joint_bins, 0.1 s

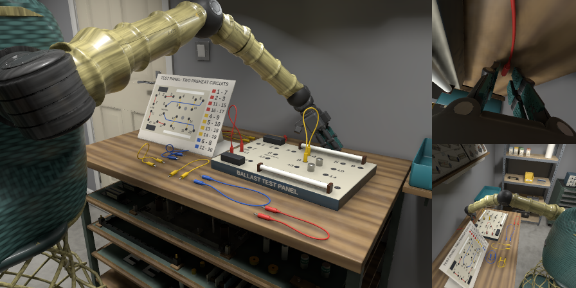R joints 109 -16 -23 64 -16 -42 94, 986 -320 30, 17 -59 -79, 96 28 0, 26. Torso joints 638. Base. Camera -119 -817 441, 67 67 -33, 70 -71 -2

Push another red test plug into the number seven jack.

128 128 128 128 128 128 128 3 128 128 128 128
